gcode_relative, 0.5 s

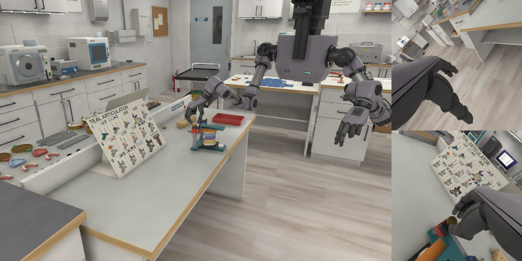R 611 -332 173, 1 -1 -100, 72 -69 2, 23, tips 15 28 124, 22 66 125, 5 66 125, -11 40 65, -27 38 59. L 470 360 214, 0 0 -100, -98 18 0, 96, tips 15 10 124, 26 -103 125, 5 -104 125, -11 -40 66, -27 -37 59. Base. Camera 1635 516 650, -72 -59 -37, -64 77 0

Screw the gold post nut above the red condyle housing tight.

T1 G91 G1 X-1.4 Y0.8 Z0.1 A-0.2 B0.1 C57.0 S23.3
